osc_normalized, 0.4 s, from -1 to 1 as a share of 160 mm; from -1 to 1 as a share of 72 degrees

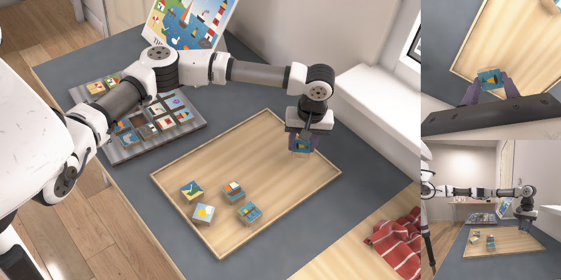R 812 -208 80, 0 0 -100, -64 77 0, 44. Base. Camera 100 -552 982, 47 44 -76, 71 -71 3

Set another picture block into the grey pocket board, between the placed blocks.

[-0.324, 0.610, 0.038, 0.001, 0.001, 0.121, 0.38, 0.000, 0.000, 0.000]
